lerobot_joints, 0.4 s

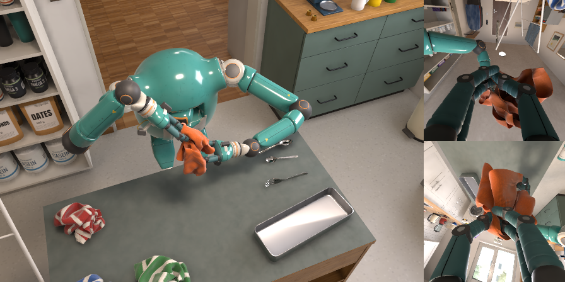R joints 116 65 -30 99 110 -95 -112, 474 -84 1209, 24 59 -77, -95 0 -30, 0, tips 0 -6 146, 12 4 147, -12 2 145. L joints 80 62 -57 118 24 22 -34, 439 -52 1071, 0 -97 26, 100 0 -1, 0, tips 0 3 144, 12 0 146, -12 -1 146. Torso joints 389. Base. Camera 1253 -253 2101, -62 21 -76, 33 95 -1
{"right_j1.pos": 116.2, "right_j2.pos": 64.5, "right_j3.pos": -30.4, "right_j4.pos": 99.4, "right_j5.pos": 109.8, "right_j6.pos": -94.9, "right_j7.pos": -112.1, "right_grip.pos": 0, "right_thumb_x.pos": 0.0, "right_thumb_y.pos": -6.3, "right_thumb_z.pos": 146.0, "right_index_x.pos": 11.5, "right_index_y.pos": 3.8, "right_index_z.pos": 146.6, "right_middle_x.pos": -11.5, "right_middle_y.pos": 2.2, "right_middle_z.pos": 145.3, "left_j1.pos": 79.8, "left_j2.pos": 62.4, "left_j3.pos": -56.7, "left_j4.pos": 118.4, "left_j5.pos": 23.5, "left_j6.pos": 22.1, "left_j7.pos": -33.7, "left_grip.pos": 0, "left_thumb_x.pos": 0.0, "left_thumb_y.pos": 3.0, "left_thumb_z.pos": 144.3, "left_index_x.pos": 11.5, "left_index_y.pos": 0.3, "left_index_z.pos": 146.4, "left_middle_x.pos": -11.5, "left_middle_y.pos": -0.7, "left_middle_z.pos": 145.7, "t1.pos": 388.7, "forward.pos": 0.0, "left.pos": 0.0, "turn_left.pos": 0.0}

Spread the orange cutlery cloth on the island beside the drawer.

{"right_j1.pos": 104.5, "right_j2.pos": 71.7, "right_j3.pos": -25.2, "right_j4.pos": 102.0, "right_j5.pos": 116.1, "right_j6.pos": -91.0, "right_j7.pos": -117.9, "right_grip.pos": 0, "right_thumb_x.pos": 0.0, "right_thumb_y.pos": 27.4, "right_thumb_z.pos": 122.1, "right_index_x.pos": 11.5, "right_index_y.pos": -23.2, "right_index_z.pos": 129.7, "right_middle_x.pos": -11.5, "right_middle_y.pos": -20.3, "right_middle_z.pos": 131.5, "left_j1.pos": 99.7, "left_j2.pos": 73.8, "left_j3.pos": -72.1, "left_j4.pos": 120.2, "left_j5.pos": 18.5, "left_j6.pos": 21.7, "left_j7.pos": -18.3, "left_grip.pos": 0, "left_thumb_x.pos": 0.0, "left_thumb_y.pos": -20.8, "left_thumb_z.pos": 128.8, "left_index_x.pos": 11.5, "left_index_y.pos": 20.2, "left_index_z.pos": 135.2, "left_middle_x.pos": -11.5, "left_middle_y.pos": 18.4, "left_middle_z.pos": 134.8, "t1.pos": 388.1, "forward.pos": 0.2, "left.pos": 0.0, "turn_left.pos": 0.0}
